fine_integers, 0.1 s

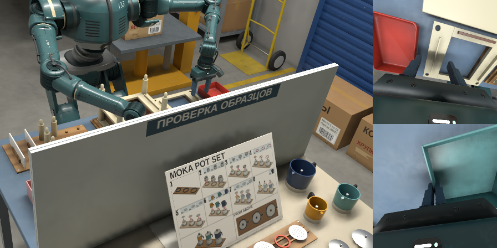R 583 -131 35, 0 0 -100, 1 -100 0, 5. L 334 364 61, 0 0 -100, 1 -100 0, 64. Base. Camera 1571 -776 1067, -61 54 -58, 58 80 14
58276,-13129,3546,-31411,-81,-70,547,33432,36351,6133,31378,190,-38,6437,0,0,0

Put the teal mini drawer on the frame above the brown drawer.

58280,-13148,3561,-31416,-82,-71,0,33432,36351,6133,31378,189,-38,6437,-9,-3,0
